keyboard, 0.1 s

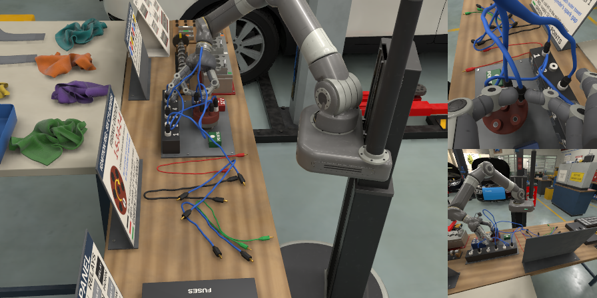R -69 1027 1708, -12 60 -79, -98 6 19, 8, tips 0 -18 159, 30 92 178, 0 13 161, -30 92 178. Base. Camera 1171, 2 60 80, 100 -3 0

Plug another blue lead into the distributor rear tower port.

> d1 x8
